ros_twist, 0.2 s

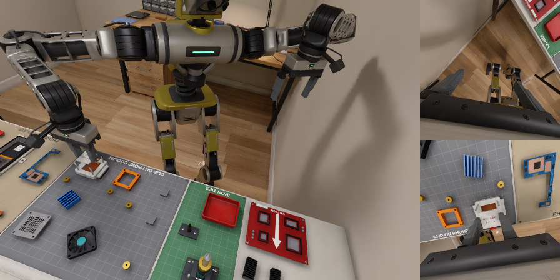R 273 -396 74, -1 0 -100, -56 -83 0, 39. L 319 231 260, 0 0 -100, -1 -100 0, 110. Base. Camera 741 -228 571, -64 31 -70, 32 94 13

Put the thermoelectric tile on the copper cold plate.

right_twist: {linear: {x: -0.001, y: -0.001, z: -0.051}, angular: {x: 0.00, y: 0.00, z: 0.00}}
right_gripper: {position: 0.030}
left_twist: {linear: {x: 0.000, y: 0.000, z: 0.000}, angular: {x: 0.00, y: 0.00, z: 0.00}}
left_gripper: {position: 0.110}
cmd_vel: {linear: {x: 0.000, y: 0.000}, angular: {z: 0.00}}
